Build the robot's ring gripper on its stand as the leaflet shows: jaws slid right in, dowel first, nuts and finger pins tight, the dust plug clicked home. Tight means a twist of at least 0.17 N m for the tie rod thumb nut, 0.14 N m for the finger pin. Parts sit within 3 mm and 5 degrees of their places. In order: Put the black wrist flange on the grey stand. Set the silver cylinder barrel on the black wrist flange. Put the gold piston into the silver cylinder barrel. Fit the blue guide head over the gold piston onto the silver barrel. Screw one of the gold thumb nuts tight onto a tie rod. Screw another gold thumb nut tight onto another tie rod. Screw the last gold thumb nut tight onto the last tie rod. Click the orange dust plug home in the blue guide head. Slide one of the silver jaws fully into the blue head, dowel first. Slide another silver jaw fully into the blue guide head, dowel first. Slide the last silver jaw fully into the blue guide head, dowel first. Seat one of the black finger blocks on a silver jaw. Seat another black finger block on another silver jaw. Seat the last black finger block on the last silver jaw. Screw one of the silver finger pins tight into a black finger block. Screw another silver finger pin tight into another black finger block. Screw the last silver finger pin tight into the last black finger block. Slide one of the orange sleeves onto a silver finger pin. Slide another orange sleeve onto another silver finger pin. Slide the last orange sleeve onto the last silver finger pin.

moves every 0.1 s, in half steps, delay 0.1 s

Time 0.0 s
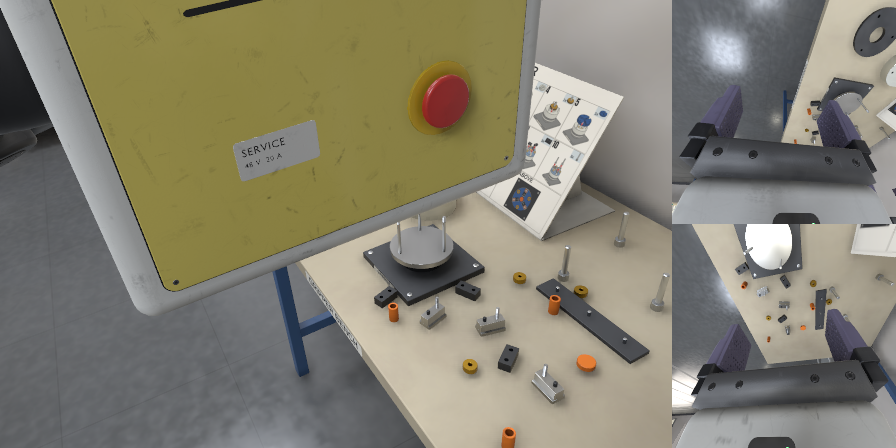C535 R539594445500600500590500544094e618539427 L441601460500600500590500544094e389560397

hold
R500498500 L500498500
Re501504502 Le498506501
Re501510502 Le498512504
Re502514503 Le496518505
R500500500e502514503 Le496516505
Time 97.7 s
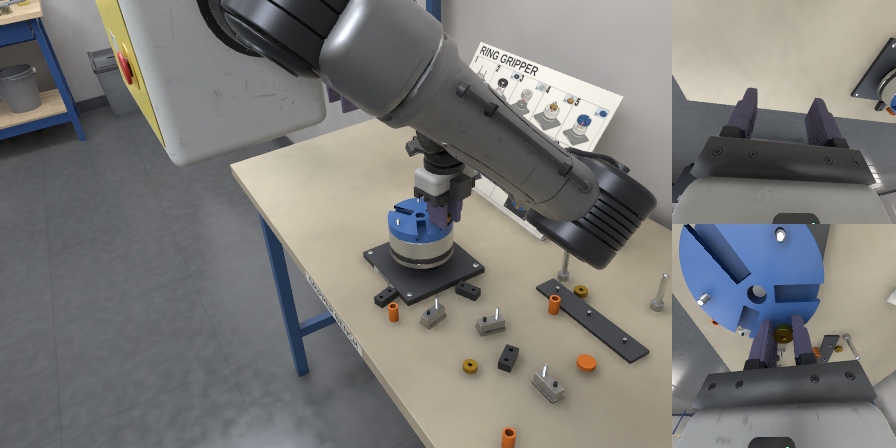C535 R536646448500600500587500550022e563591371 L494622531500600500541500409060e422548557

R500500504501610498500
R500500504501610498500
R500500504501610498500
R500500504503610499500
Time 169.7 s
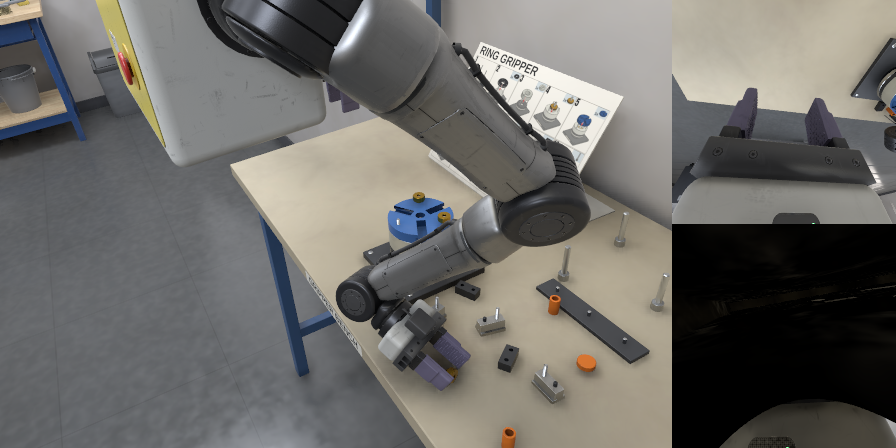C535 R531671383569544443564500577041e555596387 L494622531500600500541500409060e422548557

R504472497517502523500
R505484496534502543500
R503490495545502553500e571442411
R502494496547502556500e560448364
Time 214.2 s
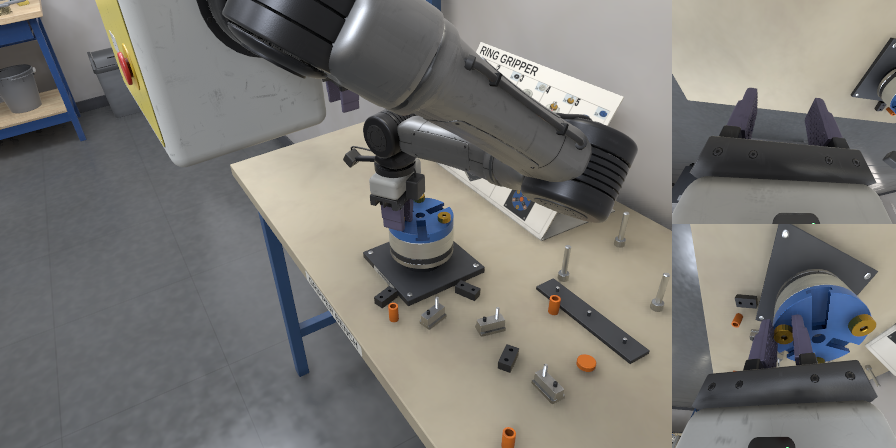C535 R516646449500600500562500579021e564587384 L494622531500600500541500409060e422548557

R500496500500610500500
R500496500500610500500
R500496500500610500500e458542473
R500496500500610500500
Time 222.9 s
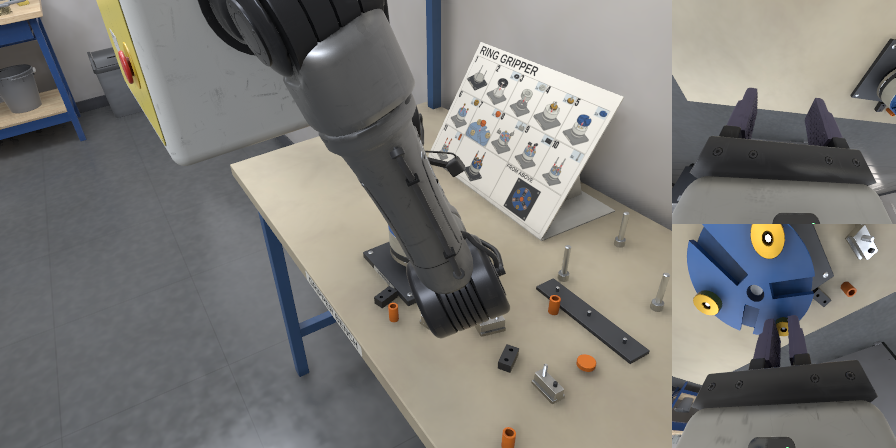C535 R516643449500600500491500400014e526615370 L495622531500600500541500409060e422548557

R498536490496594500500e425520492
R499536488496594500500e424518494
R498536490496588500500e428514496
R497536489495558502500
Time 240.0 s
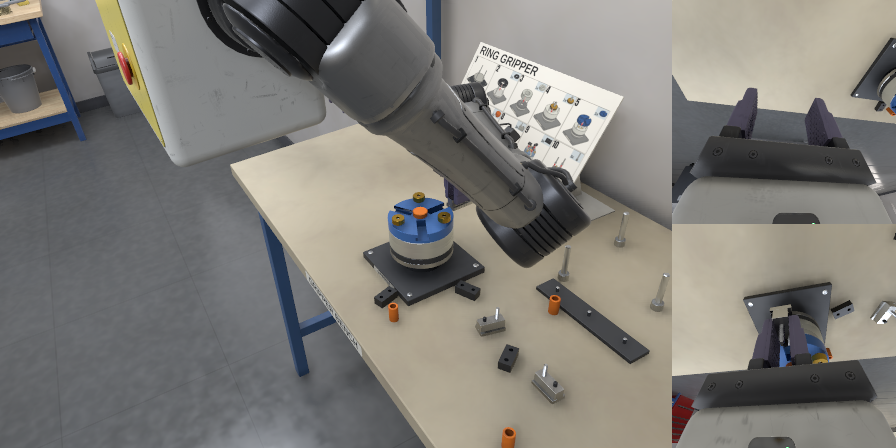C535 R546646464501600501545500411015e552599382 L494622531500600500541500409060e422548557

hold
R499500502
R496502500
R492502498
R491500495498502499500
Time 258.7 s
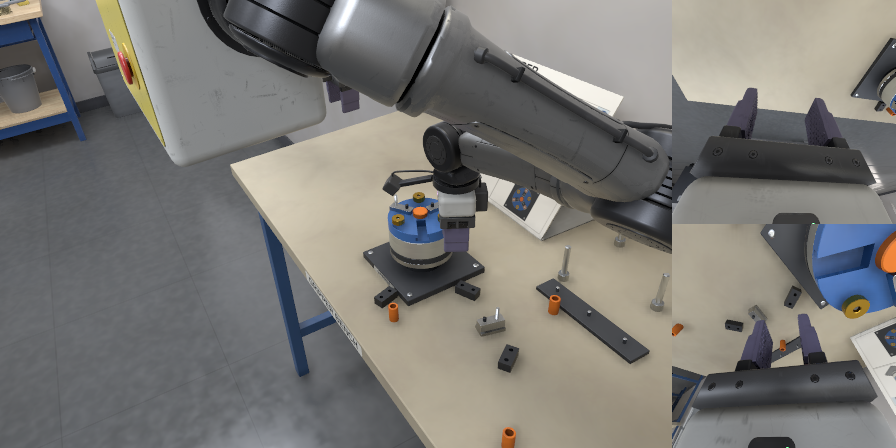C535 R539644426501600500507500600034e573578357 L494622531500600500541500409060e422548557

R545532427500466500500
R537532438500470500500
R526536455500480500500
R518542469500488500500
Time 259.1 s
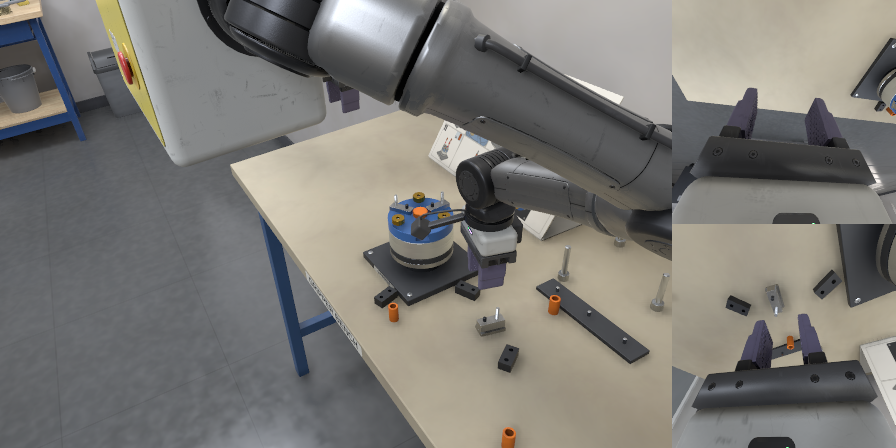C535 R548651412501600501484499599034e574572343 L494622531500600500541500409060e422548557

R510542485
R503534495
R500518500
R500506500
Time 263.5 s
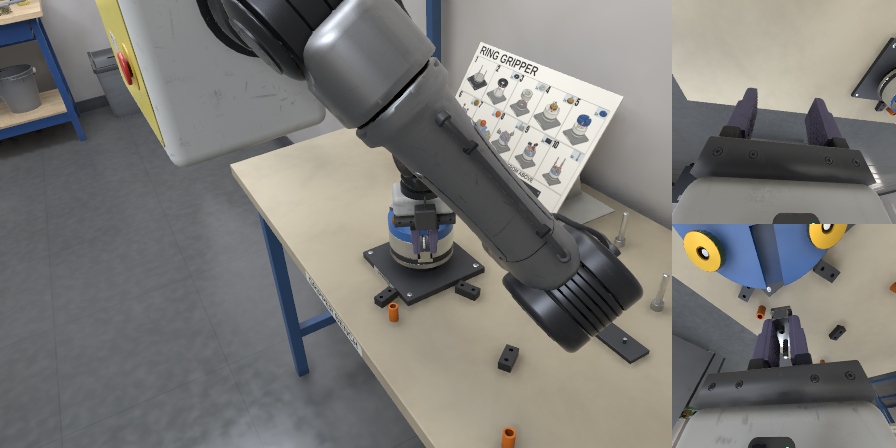C535 R525645429500600500600500495015e552600351 L494622531500600500541500409060e422548557

R501504523
R500498518
R501498507
hold
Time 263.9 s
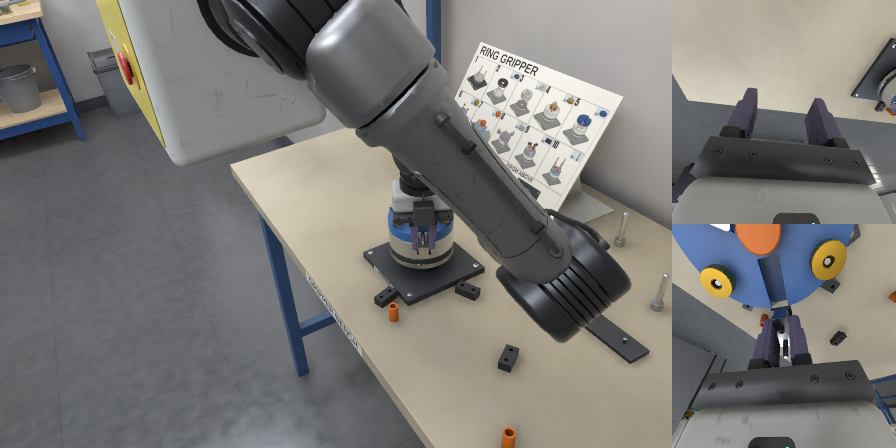C535 R525646433500600500600500494015e552601355 L494622531500600500541500409060e422548557

hold
hold
R500500504
R502500505
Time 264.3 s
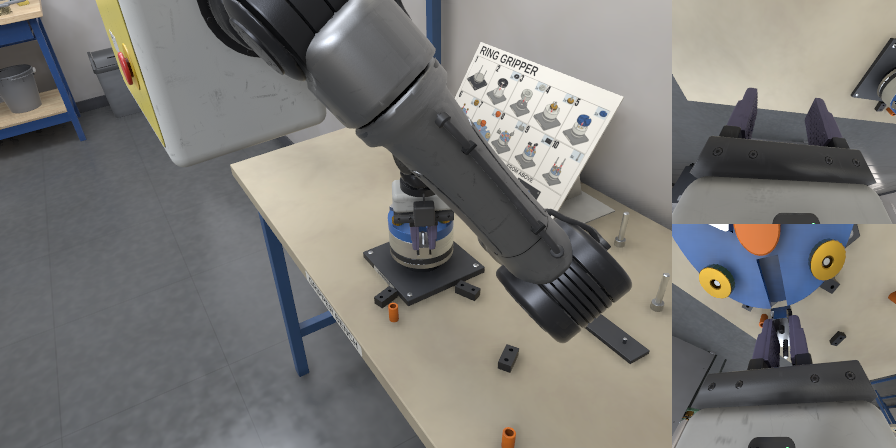C535 R525646433500600500600500494015e552601355 L494622531500600500541500409060e422548557

R503500508
R501500507
R499500506
R500500504
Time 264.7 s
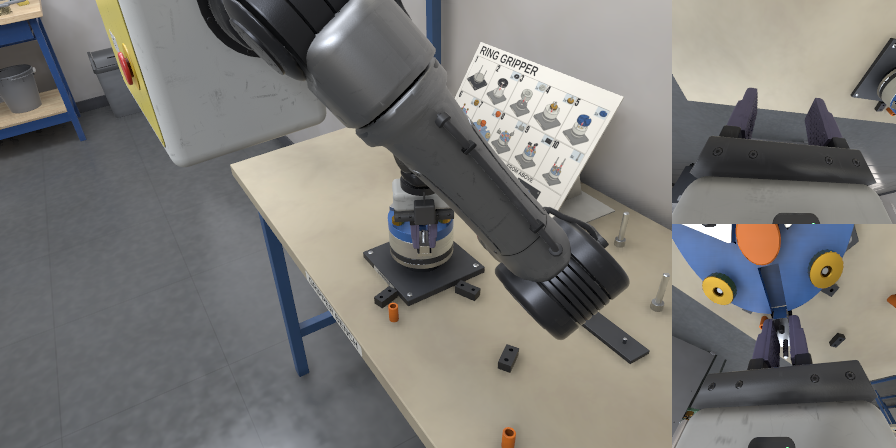C535 R525646434500600500600500494015e552602356 L494622531500600500541500409060e422548557

R501502503
R501502503
R501502503
R500500504
R500500509
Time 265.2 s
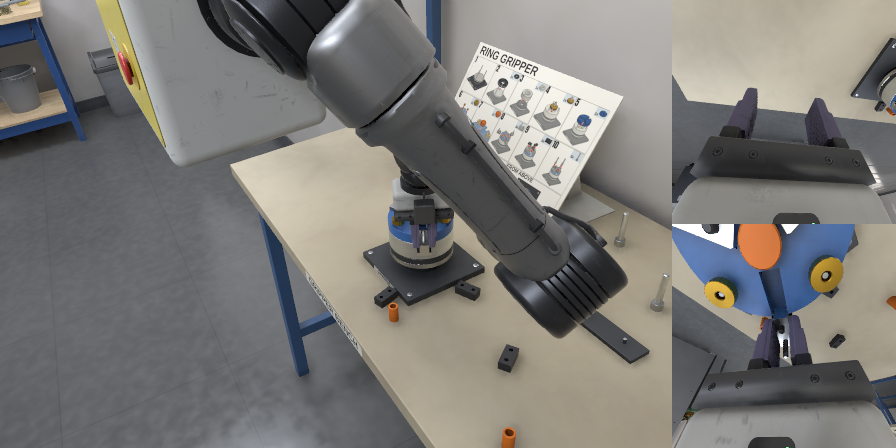C535 R525646435500600500600500495015e551602357 L494622531500600500541500409060e422548557

R501500512
R501498512
R501498512
R501500512
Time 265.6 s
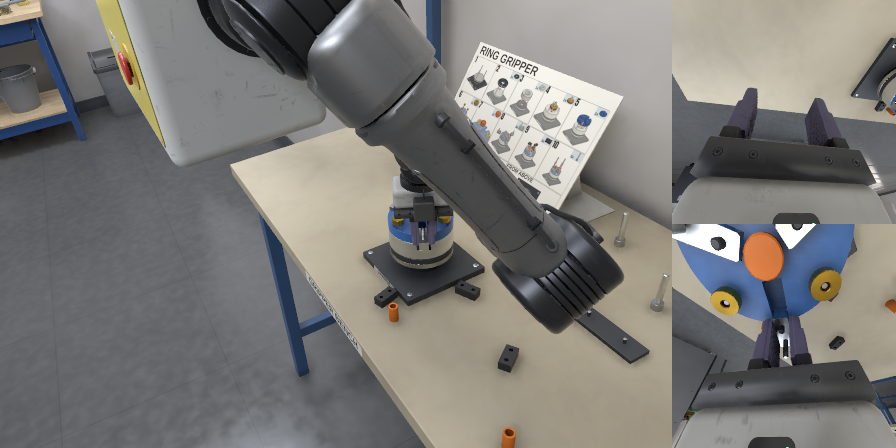C535 R525646437500600500600500494015e551602359 L494622531500600500541500409060e422548557

R501500512
R502498510
R502498510
R501500512
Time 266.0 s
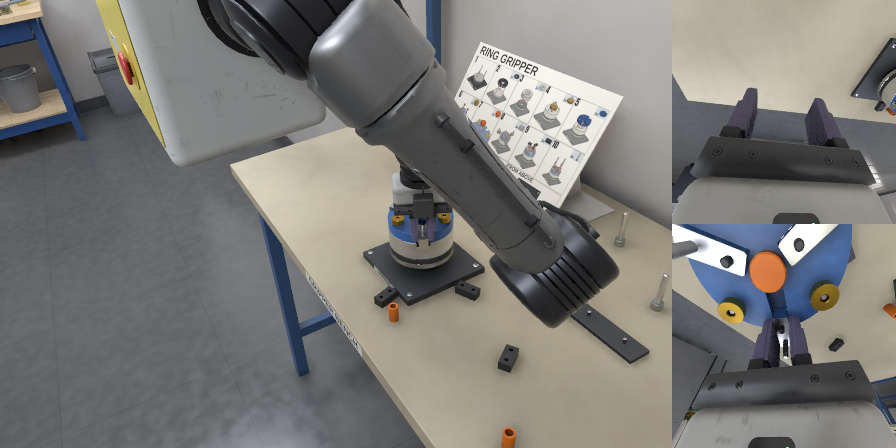C535 R526646439500600500600500494015e551602361 L494622531500600500541500409060e422548557

R501500512
R501500512
R500500509
R501500512
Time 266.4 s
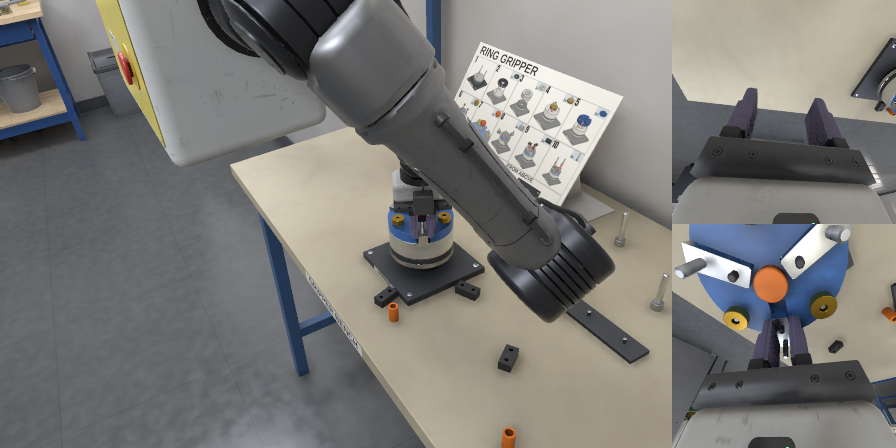C535 R526646441500600500600500494015e551602363 L494622531500600500541500409060e422548557

R501500512
R501498512
R500498509
R502500510
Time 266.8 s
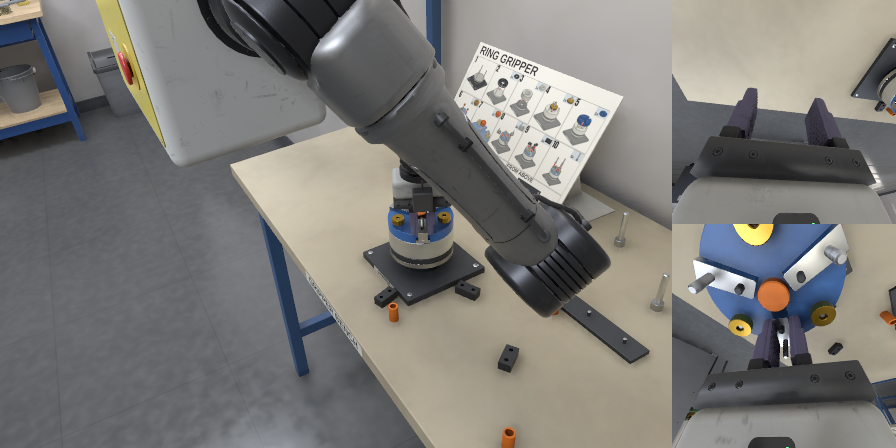C535 R526646444500600500600500494015e551602366 L494622531500600500541500409060e422548557

R502500510
R501500507
hold
hold
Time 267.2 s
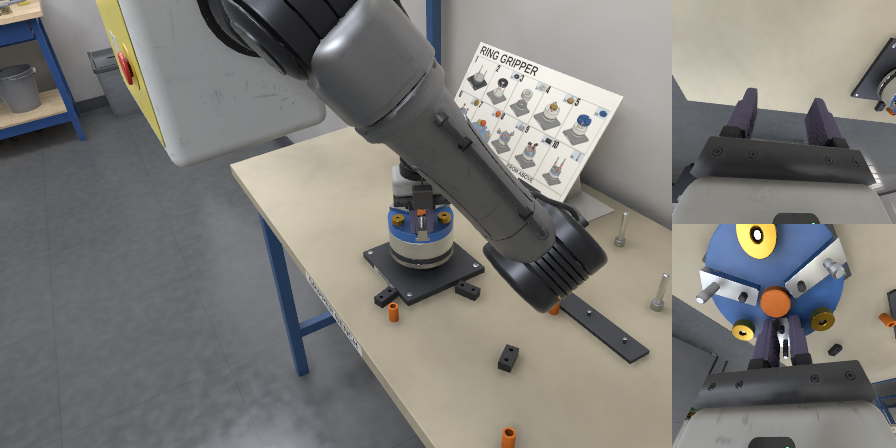C535 R526646445500600500600500494015e551603367 L494622531500600500541500409060e422548557

R499498502
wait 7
R500500500500500500511
hold
hold
hold
hold
hold
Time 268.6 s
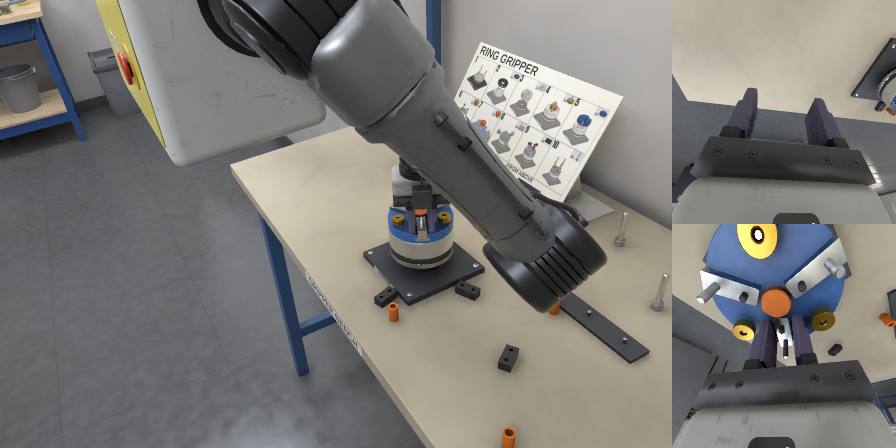C535 R526646445500600500600500494026e551603367 L494622531500600500541500409060e422548557

R500500500
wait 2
R501482503
R501462503502500501500
R503438499
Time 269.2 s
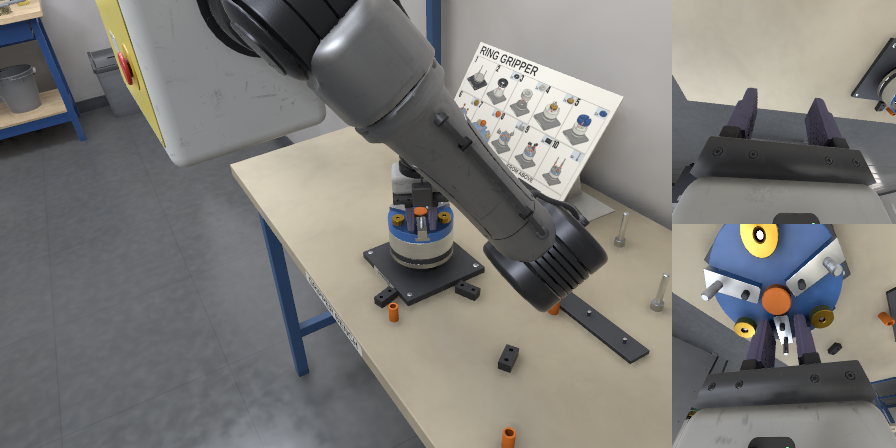C535 R526644445500600500600500494026e551602367 L494622531500600500541500409060e422548557

R506428488500502500512
R518444466500508500500
R528476442500516500500
R535514424498522499500
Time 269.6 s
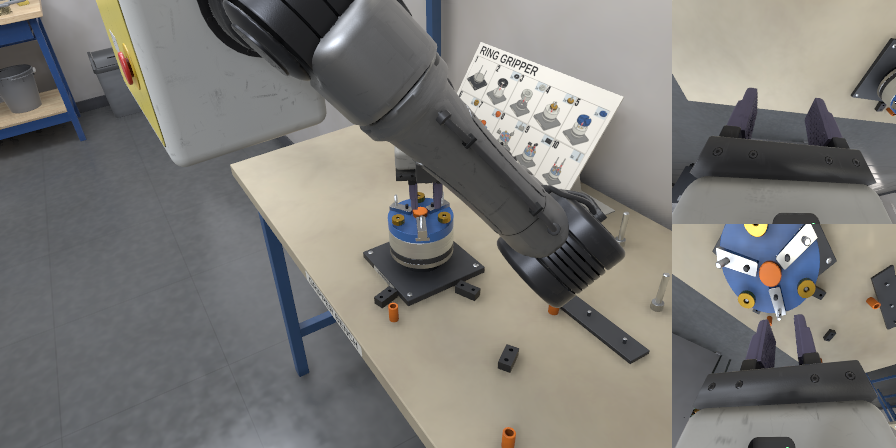C535 R528632441500600501600501491026e554600366 L494622531500600500541500409060e422548557

R539540417498524499500
R542552416500522500500
R540552415500522500500
R540550415500522500500
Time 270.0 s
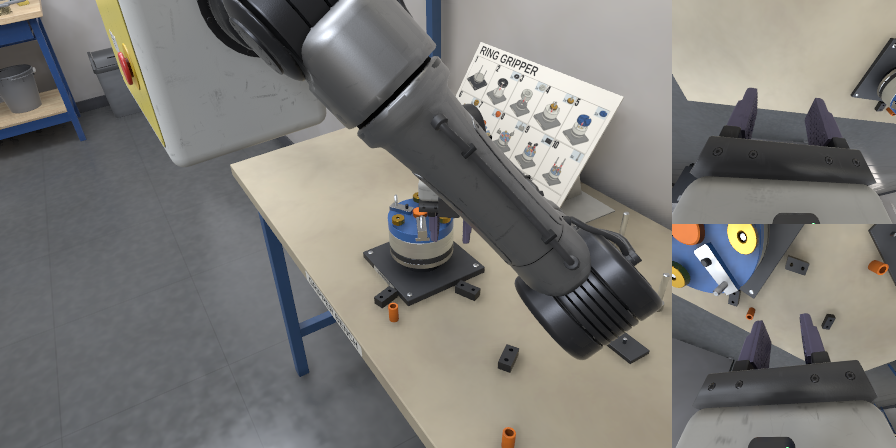C535 R537640424500600501597500475038e554598346 L494622531500600500541500409060e422548557

R542550416500524500500
R542552416500522500500
R542552416500522500500
R538550418500522500500e490466434
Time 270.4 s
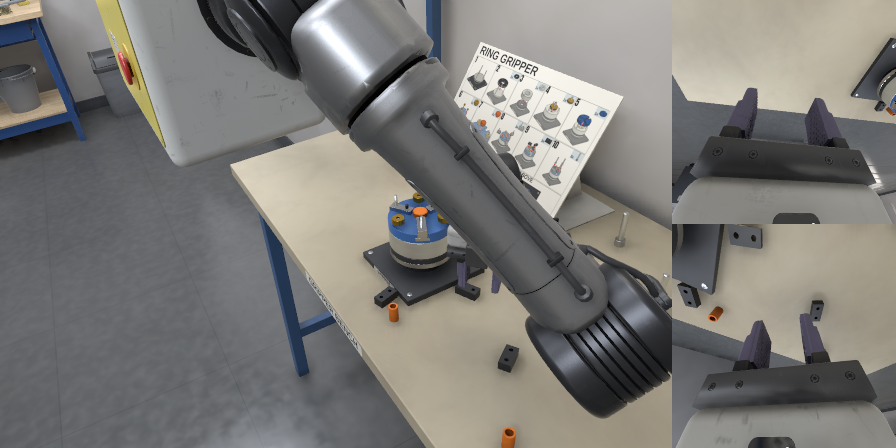C535 R545650406500600500591501459038e551593327 L494622531500600500541500409060e422548557

R536548426498522499500
R529550445500516500500
R517552464500508500500
R507546483
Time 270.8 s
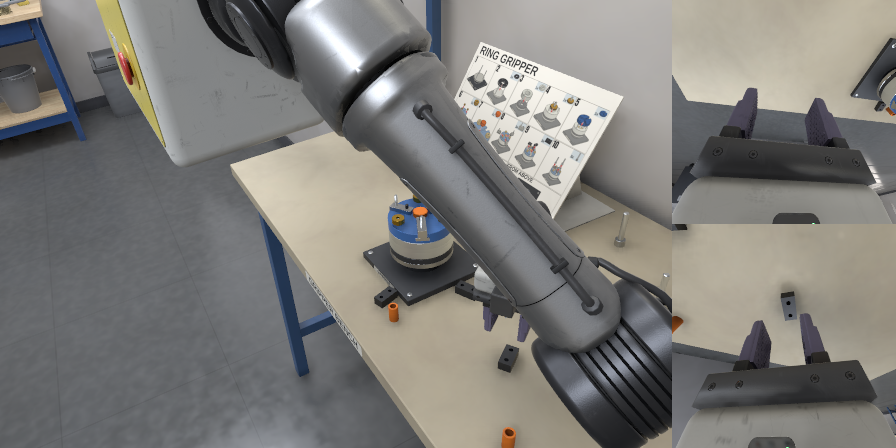C535 R552661393500600500585501447038e548588316 L494622531500600500541500409060e422548557

R502534496
R502518501
R500506500
R498500499500502500500
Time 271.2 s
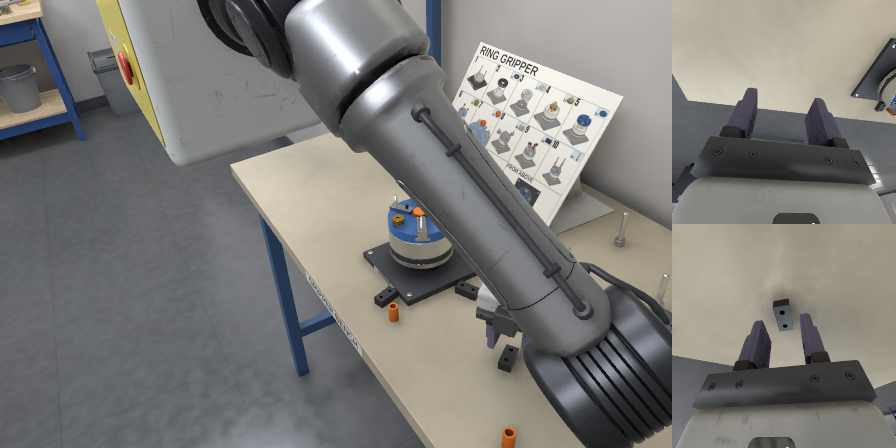C535 R552667391500600500585500447038e547589316 L494622531500600500541500409060e422548557

hold
R500500500
hold
R500510500
R500522500501500498500
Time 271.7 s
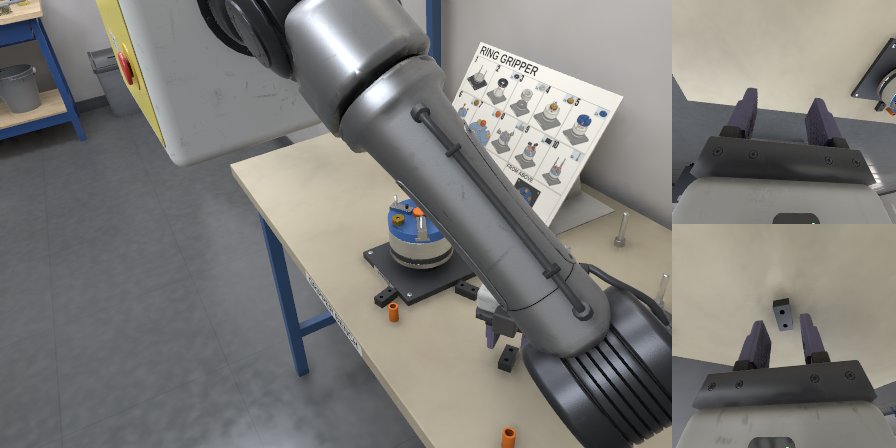C535 R552667391500600500584500446038e546589316 L494622531500600500541500409060e422548557

R500530500
R500532500
R499528502
R499522502
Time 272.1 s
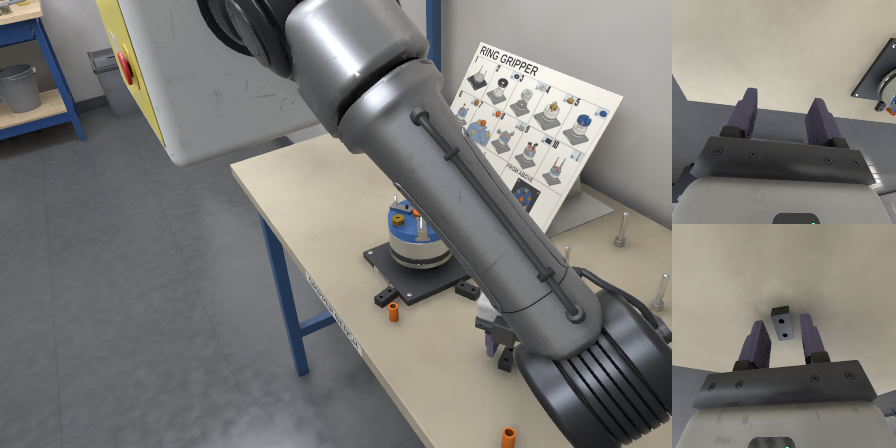C535 R552672391500600500584500446038e545591317 L494622531500600500541500409060e422548557

R500512500
hold
hold
R500500500500500500462
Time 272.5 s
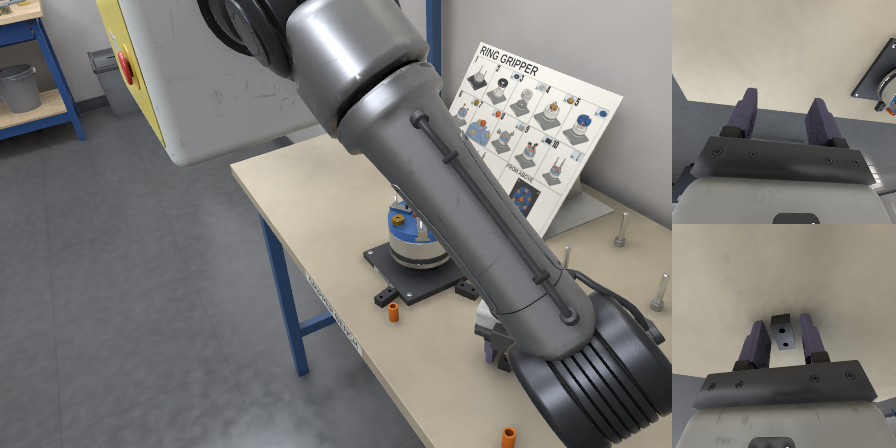C535 R552676391500600501584500446038e544593318 L494622531500600500541500409060e422548557

hold
hold
hold
hold
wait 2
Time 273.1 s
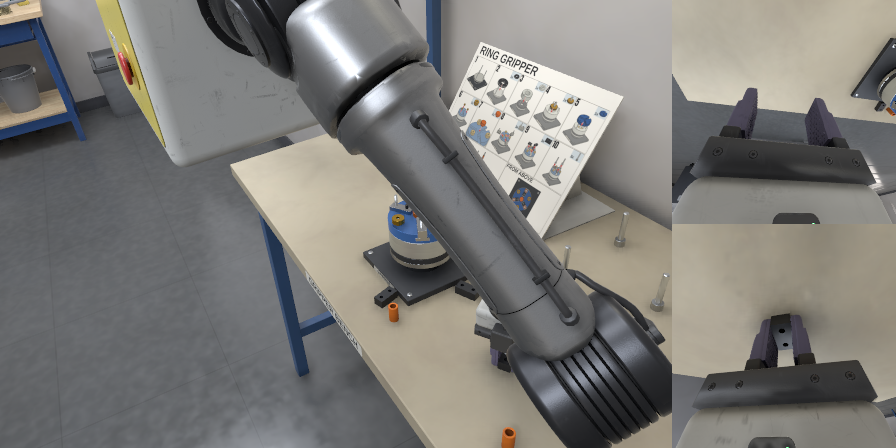C535 R552676391500600501584500446020e544593318 L494622531500600500541500409060e422548557

hold
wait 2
R500482500
R498464504
R492448520500494500500
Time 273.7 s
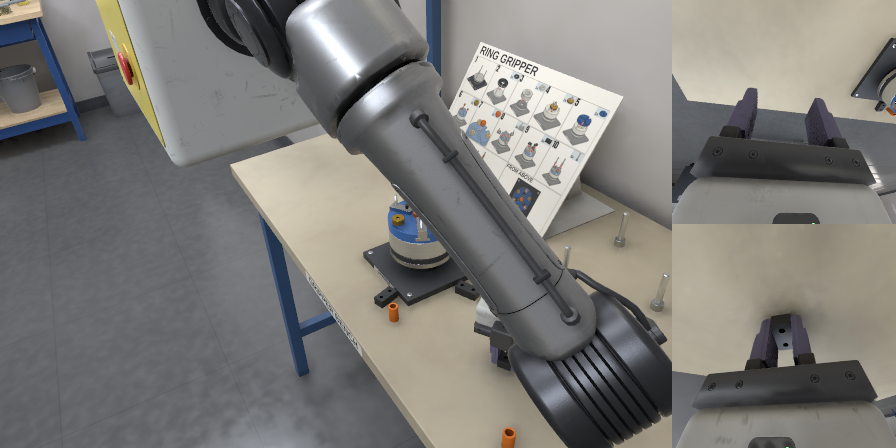C535 R552673391501600501584500446019e545592318 L494622531500600500541500409060e422548557

R481444540500488500500
R470440561500484500500
R465440572500480500500
R464438578500478500500
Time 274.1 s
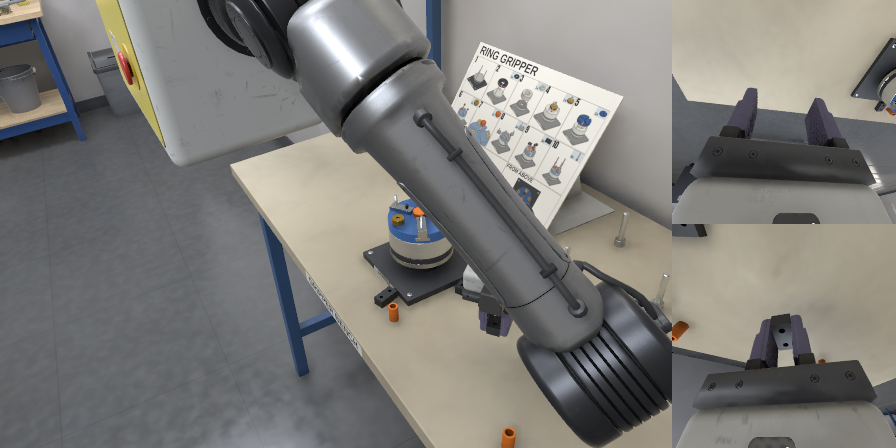C535 R548661401501600501589500454019e547592320 L494622531500600500541500409060e422548557

R462438577500478500500e523518568
R462438577499480502500
R462438577500480500500
R462438577500480500500
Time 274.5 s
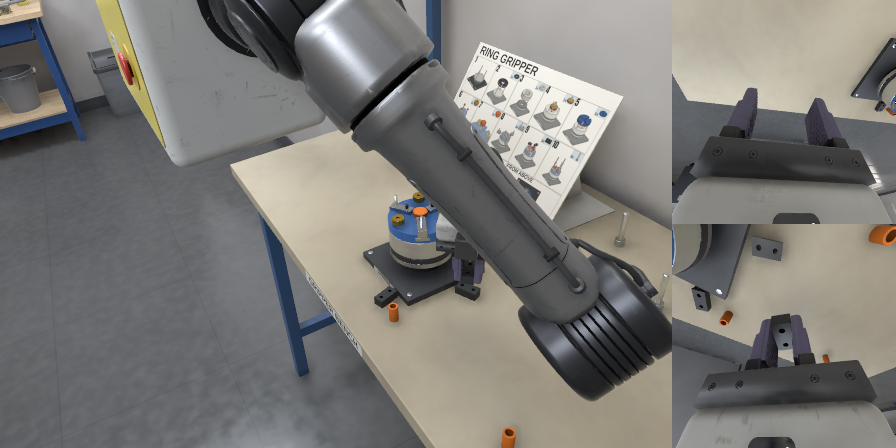C535 R540648417500600501595500468019e551596334 L494622531500600500541500409060e422548557

R462438577500480500500
R464438578500478500500
R464440574500478500500
R467448567500480500500e517494588
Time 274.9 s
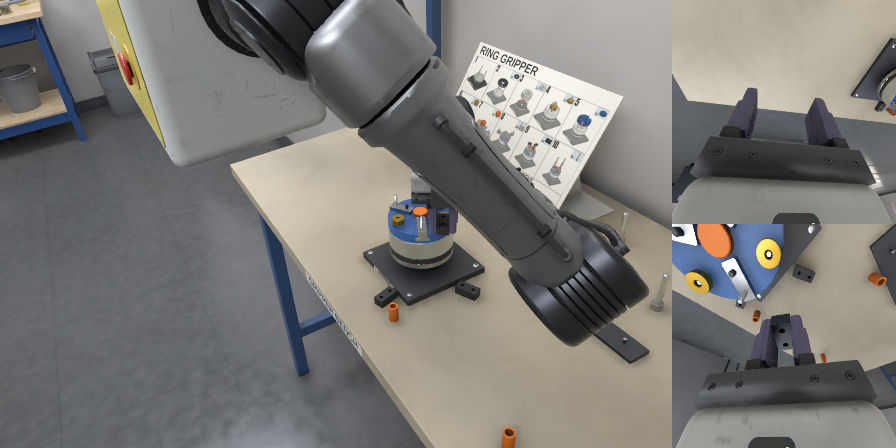C535 R532635433501600501599499483019e554599352 L494622531500600500541500409060e422548557

R472462558500482500500e526478579
R480494543500488500500e518484557
R484522530
R490536515499498502500
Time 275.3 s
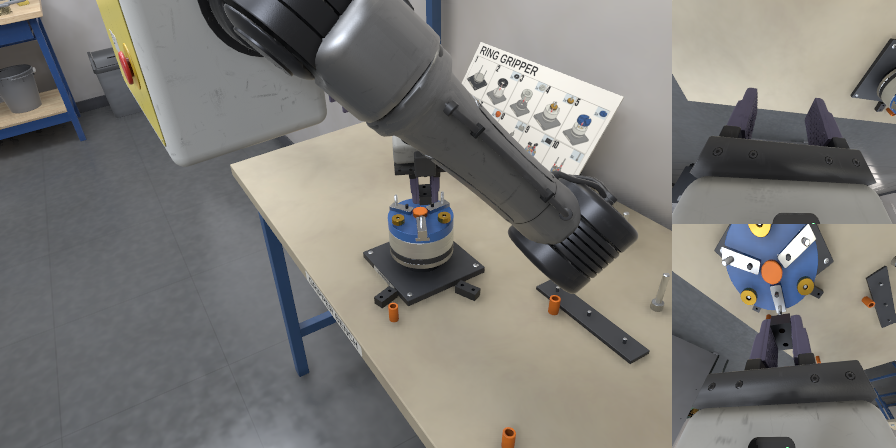C535 R527630444501600501600499494019e558597368 L495622531500600500541500409060e422548557

R496530507
R502518501
hold
hold
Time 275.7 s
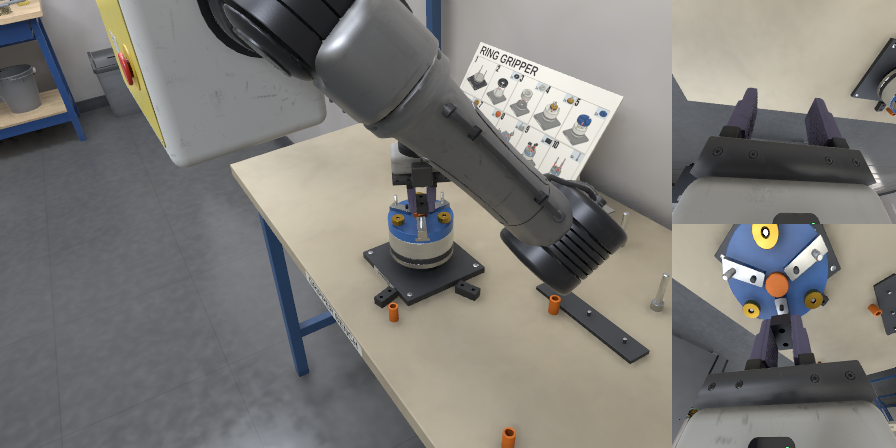C535 R526636445500600500600500494019e556598369 L494622531500600500541500409060e422548557

hold
R500500500
R500504500
R498510499
R497512501502500501500
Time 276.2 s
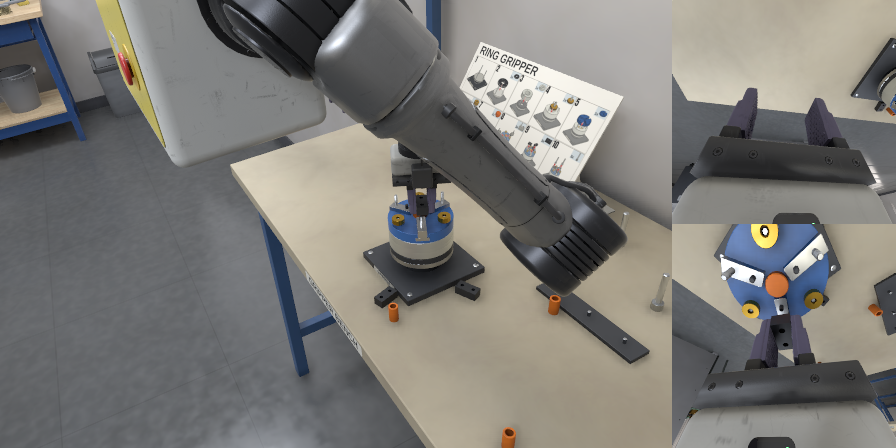C535 R526636445500600500600500494019e556598369 L494622531500600500541500409060e422548557

R499512502
R500510500
R500512500
R500512500
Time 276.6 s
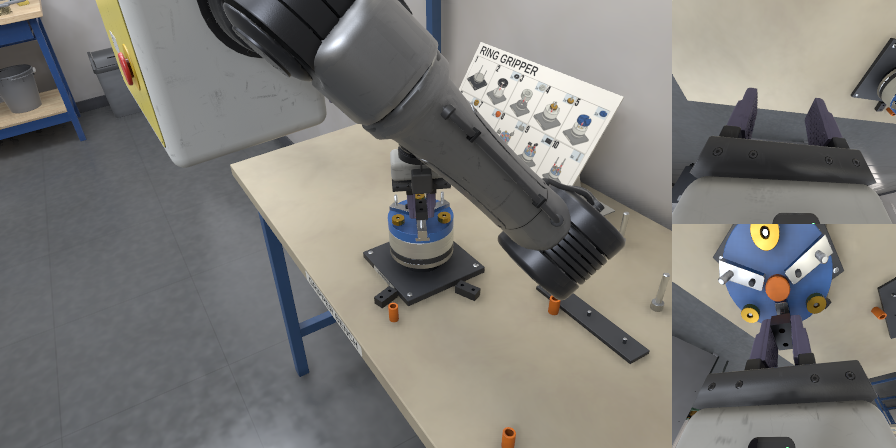C535 R526639445500600501600500494019e555599368 L494622531500600500541500409060e422548557

R500512500
R500510500
R500512500
R500512500
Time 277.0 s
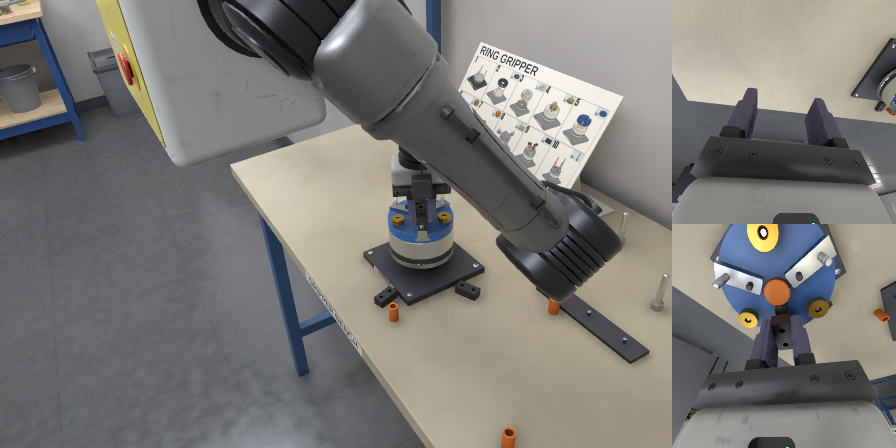C535 R526641445500600501600500494019e554600368 L494622531500600500541500409060e422548557

R500512500
R500510500
R500510500
R500506500
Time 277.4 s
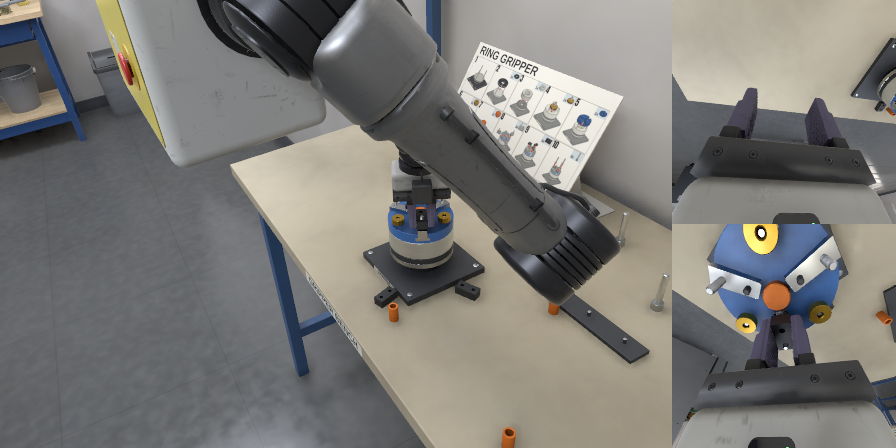C535 R526644445500600501600500494019e554600368 L494622531500600500541500409060e422548557

hold
hold
R500502500500500500510
hold
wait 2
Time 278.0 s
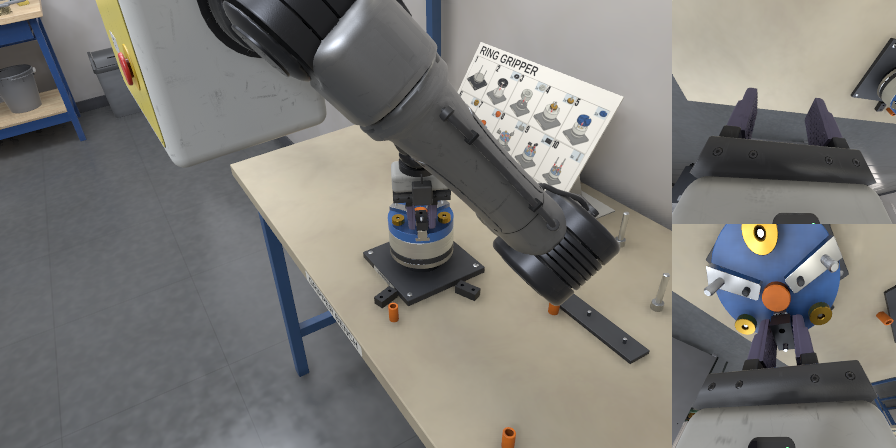C535 R526644445500600501600500494027e554600368 L494622531500600500541500409060e422548557

hold
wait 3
R500482500
R500462500
R502436501
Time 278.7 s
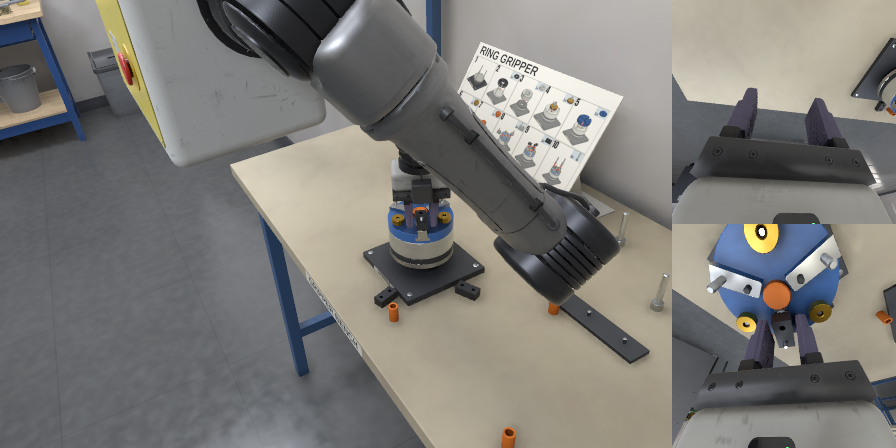C535 R526642445500600501600500494029e554600368 L494622531500600500541500409060e422548557

R500420500e525476517
R500410500e547454527
R504414500500496500500e563434531
R514442491500484500500e556438514
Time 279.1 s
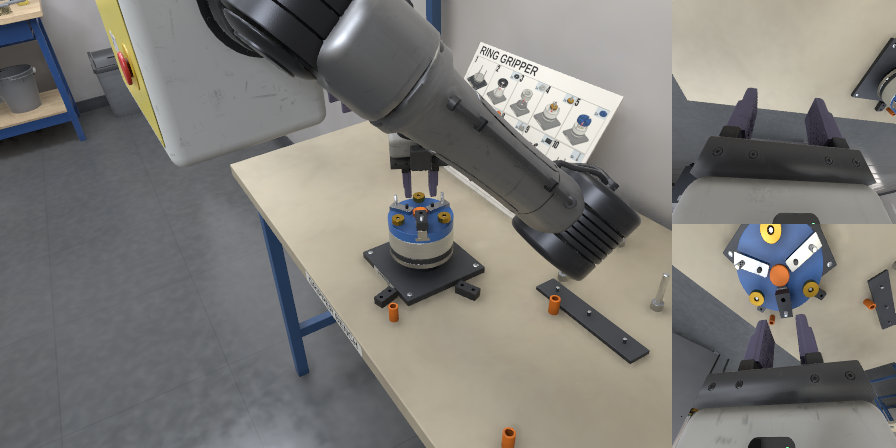C535 R526625445500600502600500495029e560595371 L494622531500600500541500409060e422548557

R523476483498472499500
R529524475498458499500
R536562474500450500500
R538586470499448502500
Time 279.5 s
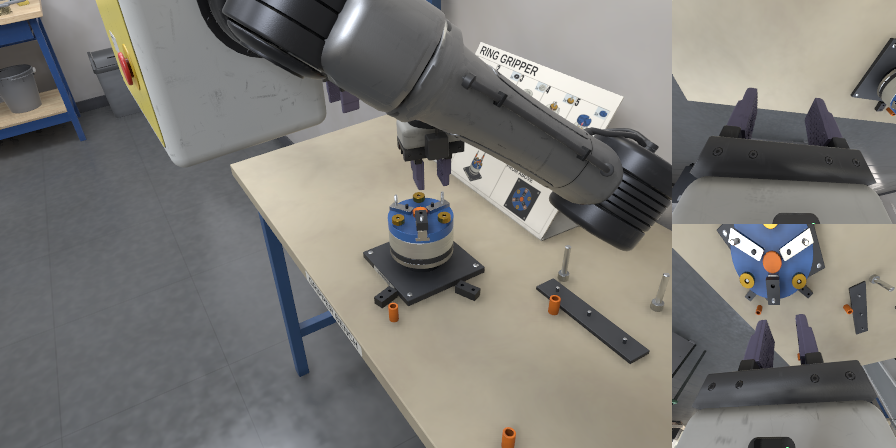C535 R531624441501600501598499518029e568585370 L494622531500600500541500409060e422548557

R539590469500448500500
R541590469500448500500
R540590471500446500500
R537588472500446500500
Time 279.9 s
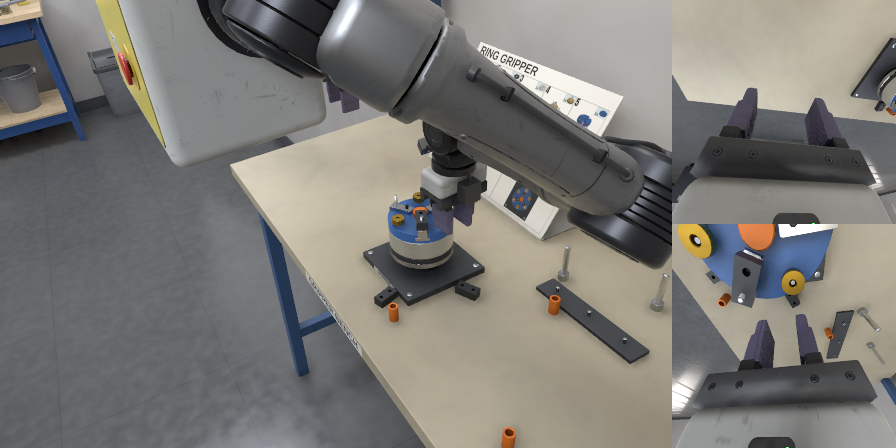C535 R539643435500600501585500553029e570584361 L494622531500600500541500409060e422548557

R534584475500450500500
R525574479500466500500
R515564488501482498500
R505550496
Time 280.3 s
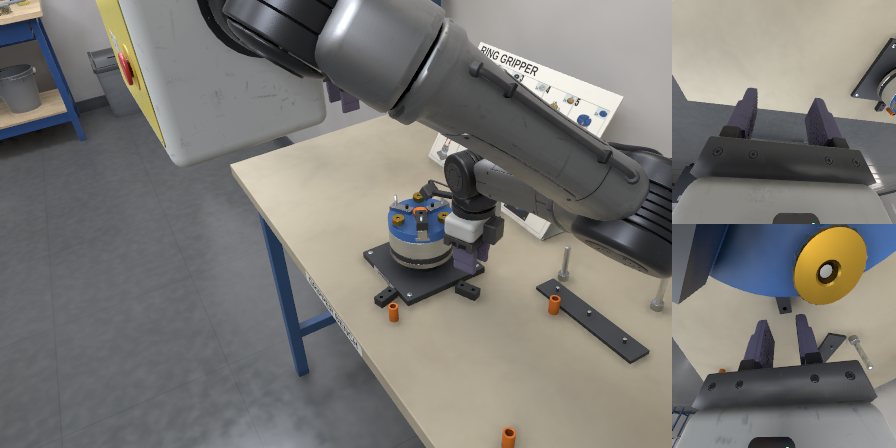C535 R545659430499600500565500576029e569584357 L495622531500600500541500409060e422548557

R500534500
R500516500
hold
hold
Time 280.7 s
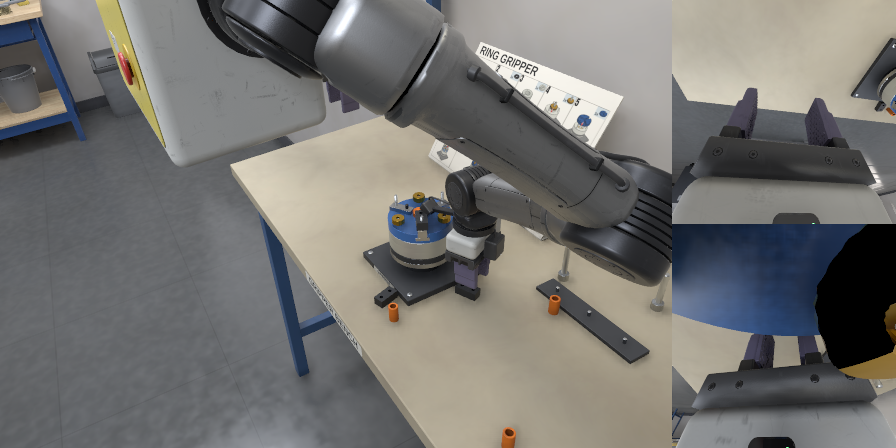C535 R546666430500600501564499577029e567587358 L494622531500600500541500409060e422548557

R500500500
R500502500
R500512500
R502522501497502501500
R502530501
R502532501500502500500
